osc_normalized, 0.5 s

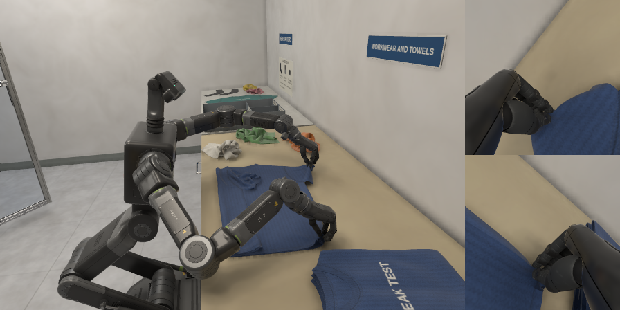R 594 -375 833, 14 0 -99, 99 -5 14, 0, tips 15 38 125, 21 51 126, 2 48 125, -12 47 122, -28 49 110. L 718 96 862, 9 -4 -100, -90 43 -10, 0, tips 12 -41 125, 22 -51 126, 2 -51 125, -13 -47 122, -27 -49 109. Base. Camera 245 -1167 1458, 9 92 -37, 99 -12 -6

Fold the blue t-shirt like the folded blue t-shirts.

[-0.074, -0.002, 0.103, -0.016, -0.207, -0.001, 0.99, 0.000, 0.000, 0.000, 0.000, 0.000, 0.000, 0.000, 0.000, 0.000, 0.000, 0.000, 0.000, 0.000, 0.000, 0.000, -0.187, 0.018, 0.279, -0.061, -0.157, 0.160, 1.00, 0.000, 0.000, 0.000, 0.000, 0.000, 0.000, 0.000, 0.000, 0.000, 0.000, 0.000, 0.000, 0.000, 0.000, 0.000, 0.000, 0.000, 0.000]
